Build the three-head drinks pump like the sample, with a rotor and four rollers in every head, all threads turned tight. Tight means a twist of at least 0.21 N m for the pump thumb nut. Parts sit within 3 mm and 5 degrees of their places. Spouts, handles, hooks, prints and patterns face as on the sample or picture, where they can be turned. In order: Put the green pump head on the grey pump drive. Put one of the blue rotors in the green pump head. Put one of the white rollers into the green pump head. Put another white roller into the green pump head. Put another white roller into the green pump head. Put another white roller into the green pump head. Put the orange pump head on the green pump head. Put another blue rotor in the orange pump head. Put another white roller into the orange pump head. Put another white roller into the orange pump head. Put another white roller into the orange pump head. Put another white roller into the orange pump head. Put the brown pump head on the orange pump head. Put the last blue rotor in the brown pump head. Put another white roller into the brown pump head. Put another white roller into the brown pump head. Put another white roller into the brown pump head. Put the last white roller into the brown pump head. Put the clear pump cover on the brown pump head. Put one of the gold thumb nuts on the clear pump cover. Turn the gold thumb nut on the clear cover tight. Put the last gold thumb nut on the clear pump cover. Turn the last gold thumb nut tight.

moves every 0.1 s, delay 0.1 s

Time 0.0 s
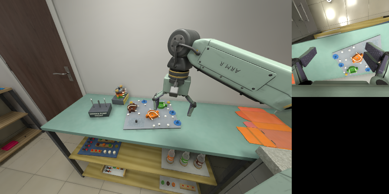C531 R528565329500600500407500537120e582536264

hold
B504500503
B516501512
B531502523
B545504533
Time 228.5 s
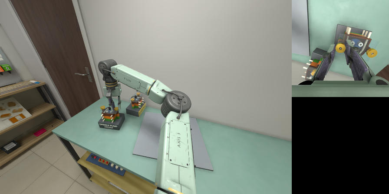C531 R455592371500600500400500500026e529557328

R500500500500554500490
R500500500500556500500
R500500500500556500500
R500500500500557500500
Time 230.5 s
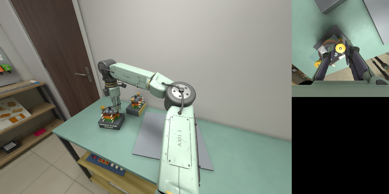C531 R455592371500600500555500417026e530546323

R500500499500556500500
R500500499499555500500
R500499499500538500500e499494498
R500499499500516500500
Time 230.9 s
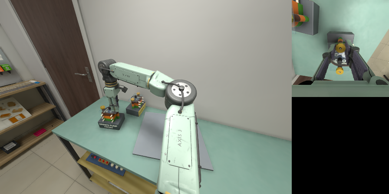C531 R455592371500600500479500402026e530544322

hold
hold
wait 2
R500499499500499500510
R500499499500499500508
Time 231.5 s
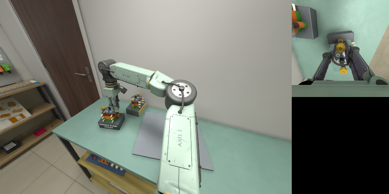C531 R455592371500600500472500404026e530544322

R500500500
hold
R500500500500499500500
R500500500500481500500
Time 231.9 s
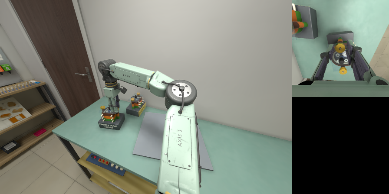C531 R455592371500600500473500404034e530544322

R500500500500459500500
R500500500500448500500
R500500500500445500500
R500500500500444500500
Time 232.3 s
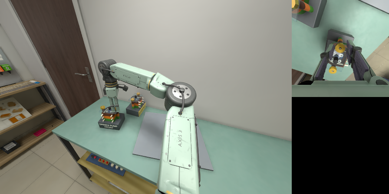C531 R455592371500600500522500402034e530547323

R500500500500443500500
R500500500500444500500
R500500500500444499500
R500500501500444500500
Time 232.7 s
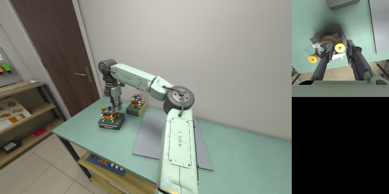C531 R455592371500600500587500452034e530552325

R500501500500443500500e499513505
R500500500500444500500
R500500500500444500500e499499500
R500500500500443500500
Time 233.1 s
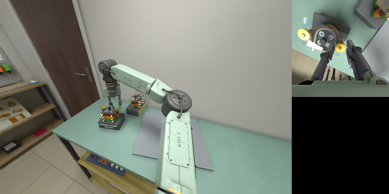C531 R455592371500600500595500532034e530556327

R500500500501444500500
R499500500500443500500e500501500
R500500500500443500500e500494498
R500500500500444500500
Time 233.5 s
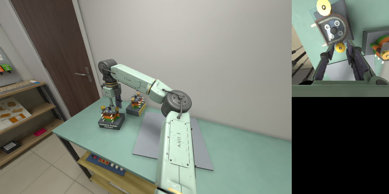C531 R455592371500600500539500592034e530556327

R500500500500444500500
R500500500500444500500e500499500
R500500500500443500500e501495498
R500500500500443500500
